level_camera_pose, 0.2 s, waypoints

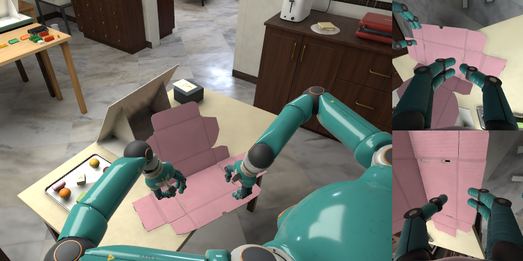R 134 806 659, -23 93 30, 53 37 -76, 37, tips 0 -28 145, 12 27 147, -12 27 147. L -60 740 585, 35 91 23, -75 42 -51, 7, tips 0 12 145, 12 -12 146, -12 -12 146. Base. Camera 897, 0 64 77, 100 -1 0
R533702415477593530553537424037t500500500i500500500m500500500 L485685396535591523425542449007t500500500i500500500m500500500 B500500500

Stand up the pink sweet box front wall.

R534701415477593530553537424037 B492521481
